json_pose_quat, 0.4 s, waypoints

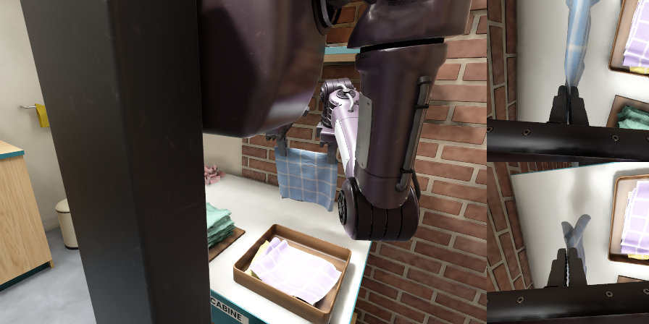R 493 -76 304, 34 1 -94, -94 0 -34, 3. L 493 78 303, 34 -10 -94, -94 1 -34, 3. Base. Camera -258 -209 530, 82 48 -32, 51 -86 1
{"right": {"position": [0.493, -0.076, 0.304], "rotation": [0.125, -0.696, 0.697, -0.117], "gripper": 0.003}, "left": {"position": [0.493, 0.078, 0.303], "rotation": [0.087, -0.687, 0.704, -0.158], "gripper": 0.003}, "base": [0.000, 0.000, 0.000]}

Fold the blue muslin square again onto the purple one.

{"right": {"position": [0.488, -0.077, 0.305], "rotation": [0.126, -0.695, 0.697, -0.119], "gripper": 0.004}, "left": {"position": [0.488, 0.077, 0.305], "rotation": [0.088, -0.686, 0.704, -0.161]}, "base": [-0.016, -0.026, -0.043]}
